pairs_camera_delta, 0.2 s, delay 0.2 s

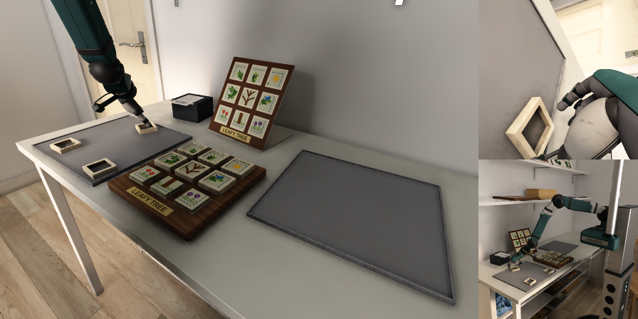R -321 -134 846, 41 63 66, -54 -42 73, 47, tips 15 4 124, 15 89 125, 6 44 74. Camera 351, 2 -87 -50

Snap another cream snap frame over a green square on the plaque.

position x=-1 y=+7 z=+4 rotation rx=+0.1 ry=+0.1 rz=+0.1 grip=-7 thumb thumb_x=+0 thumb_y=+6 thumb_z=+0 index index_x=+0 index_y=-7 index_z=+0 middle middle_x=+0 middle_y=+0 middle_z=+0
